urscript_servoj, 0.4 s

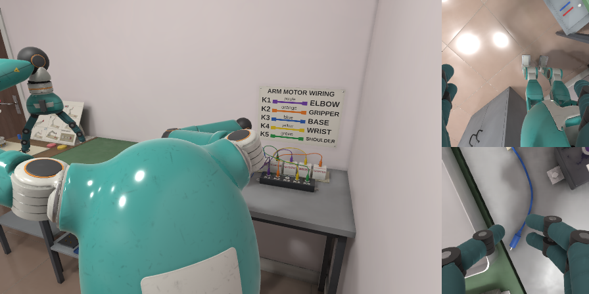R joints 102 -6 106 117 -61 -82 69, 455 -462 919, 35 -19 -92, -90 -35 -27, 22, tips 0 -20 146, 12 19 147, -12 19 147. L joints 115 82 -61 112 -58 109 -27, 366 244 1179, 0 0 -100, 0 -100 0, 126, tips 0 75 145, 12 -74 147, -12 -74 147. Torso joints 461. Base. Camera -541 104 1453, 85 -39 -36, -42 -91 -1
servoj([1.7845, -0.1108, 1.8547, 2.0426, -1.0623, -1.4236, 1.2097]) # right
rq_move(210) # right
set_thumb([0.000, -0.020, 0.146]) # right
set_index([0.012, 0.019, 0.147]) # right
set_middle([-0.012, 0.019, 0.147]) # right
servoj([2.0053, 1.4394, -1.0608, 1.9611, -1.0183, 1.9024, -0.4628]) # left
rq_move(0) # left
set_thumb([0.000, 0.075, 0.145]) # left
set_index([0.012, -0.074, 0.147]) # left
set_middle([-0.012, -0.074, 0.147]) # left
set_torso([0.461])
set_base([0.000, 0.000, 0.0000])

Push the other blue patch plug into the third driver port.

servoj([1.8343, -0.1151, 1.8606, 1.8724, -1.3226, -1.4422, 1.6346]) # right
set_thumb([0.000, -0.021, 0.146]) # right
set_middle([-0.012, 0.020, 0.147]) # right
set_base([0.000, 0.000, -0.0005])
